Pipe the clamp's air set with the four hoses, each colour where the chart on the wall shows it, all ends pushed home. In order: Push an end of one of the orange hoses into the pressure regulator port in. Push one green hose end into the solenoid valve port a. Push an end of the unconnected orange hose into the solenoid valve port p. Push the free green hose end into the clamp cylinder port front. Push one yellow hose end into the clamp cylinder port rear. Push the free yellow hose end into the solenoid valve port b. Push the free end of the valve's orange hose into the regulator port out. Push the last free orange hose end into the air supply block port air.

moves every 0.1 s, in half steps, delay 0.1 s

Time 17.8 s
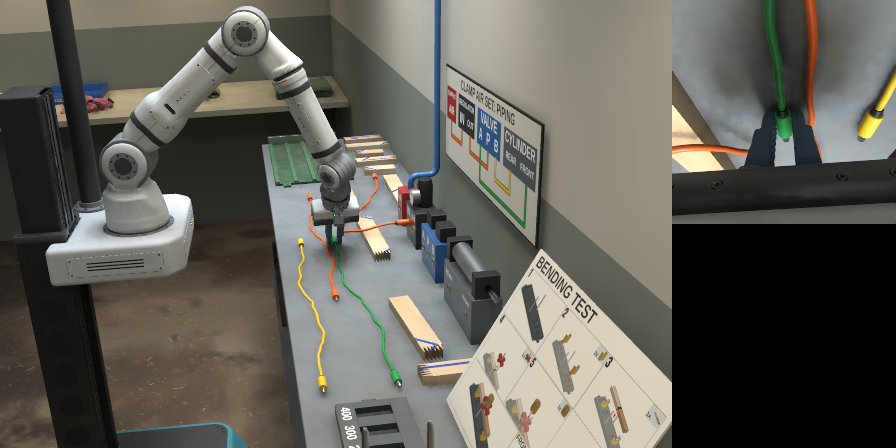C521 R494688702494592539401500484014e452553679

hold
R500492500500502500500
R501472496500504500500
R504452493500512500500
R507444493500526500500
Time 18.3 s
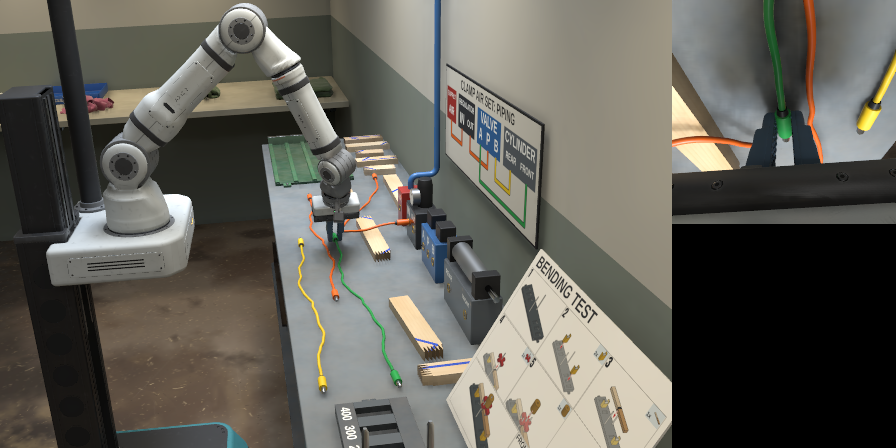C521 R494684701495592539401500486013e451551679

R512444487500538500500
R521446478500546500500
R526450467500550500500
R532458458500550500500
R537470452500550500500
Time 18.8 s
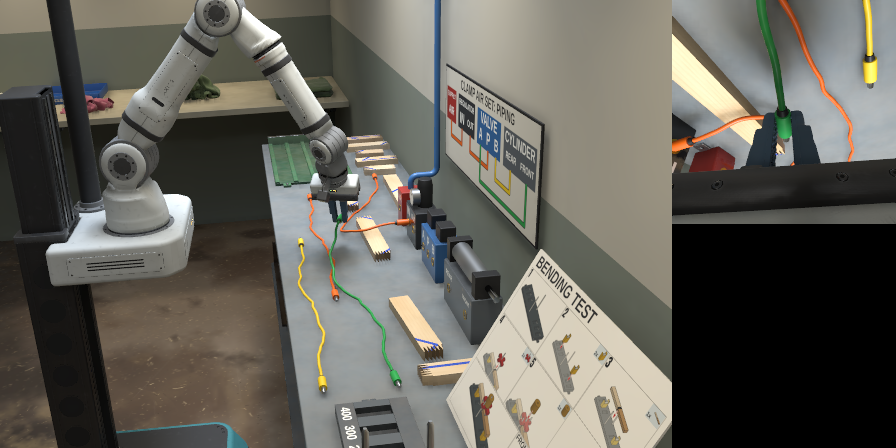C521 R499670695510592538403500525013e440541676

R543482447499552501500
R541492445499552501500
R541498443499552499500
R541500443499552499500
R541502443500550500500
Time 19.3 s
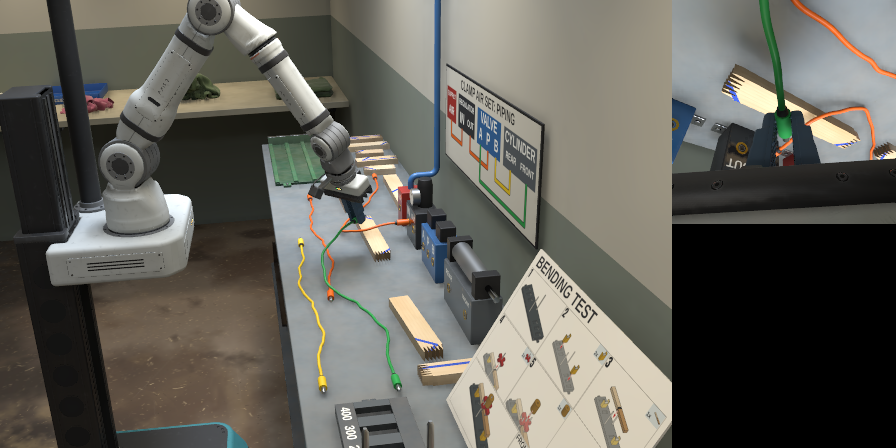C521 R510666680526592528427500568013e437540672

R543504447500550500500
R546510449497552500500
R549516458497552500500
R550522465500550500500
R549530475500542500500
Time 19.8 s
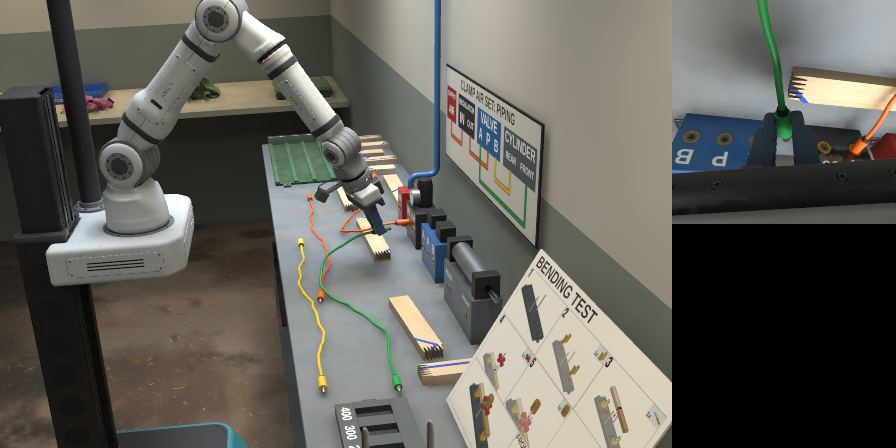C521 R522669667535593513466500594013e442543669

R549534483500534500500
R545534493499522499500
R534530499499510499500
R521520501
hold
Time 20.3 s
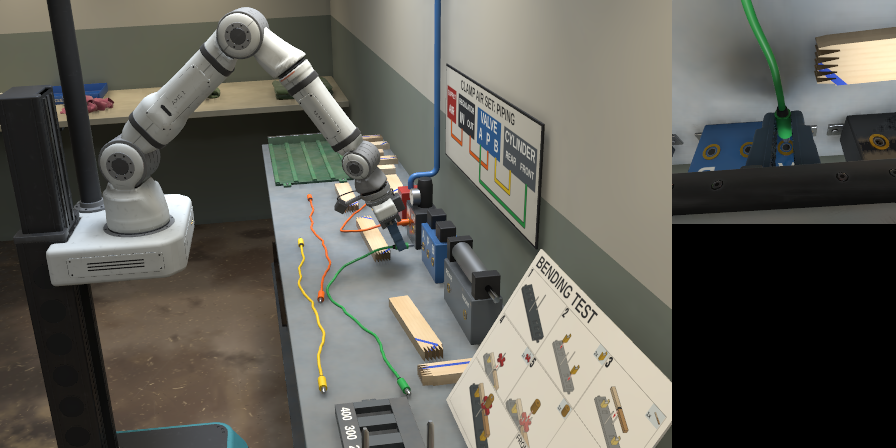C521 R534678664537593504487501599013e452552670

R501500501
hold
hold
R506500500
R513498501501500499500
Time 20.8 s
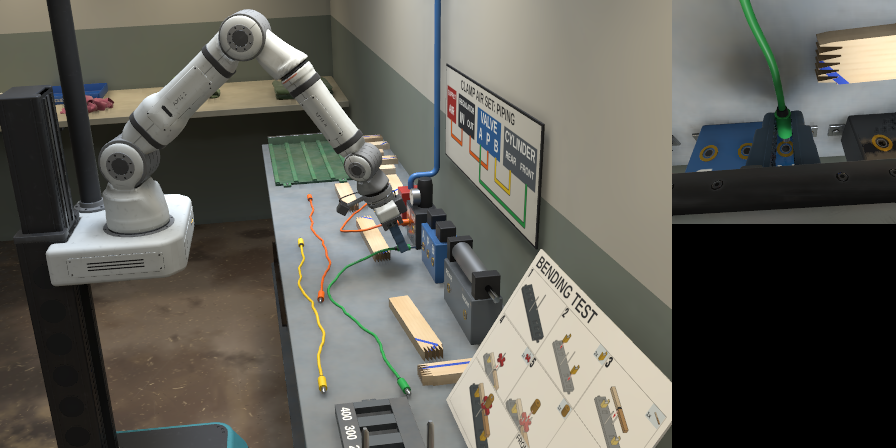C521 R535678664538593504487500599013e453554670

R516500501
R514500500
R513498501
R511498503
R513498501
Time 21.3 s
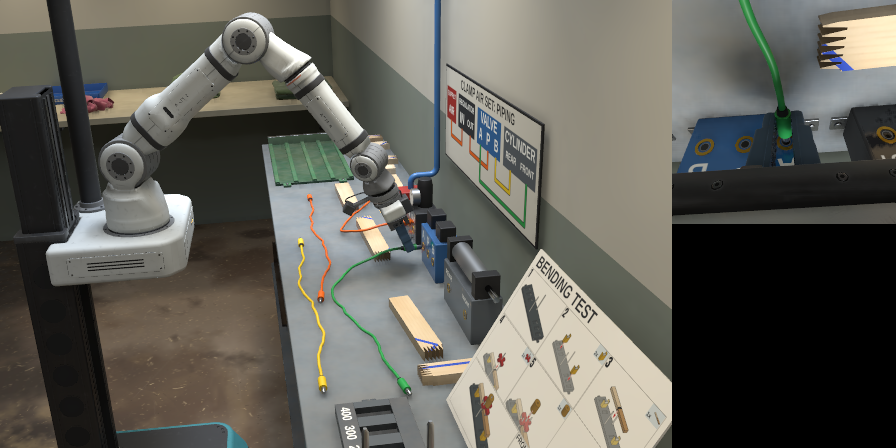C521 R538678664538592505487500599013e454555670

R513500501
R516500501
R520498502500500497500
R528498505501500493500
R531498505503500491500
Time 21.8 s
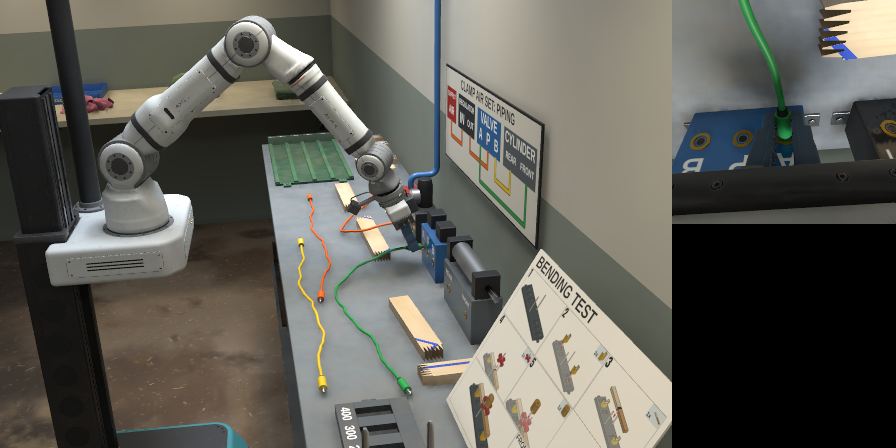C521 R541678665538592505487500599013e456557670

R538498506501500490500
R544496506500500489500
R540494505
R534492505
R524494504501500493500
